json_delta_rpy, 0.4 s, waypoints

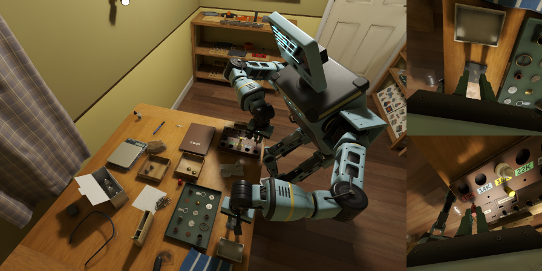R 366 55 75, -15 -13 -98, 69 -73 0, 11. L 613 392 36, 0 0 -100, 80 -60 0, 24. Base. Camera 806 665 843, -17 -67 -72, -97 25 0

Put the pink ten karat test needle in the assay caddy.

{"right": {"position": {"x": -0.1, "y": -0.1, "z": -10.0}, "rotation": {"roll": 0.0, "pitch": 0.0, "yaw": -0.4}, "grip": 0.07}, "base": {"forward": -0.1, "left": -0.1, "turn_left": 0.0}}
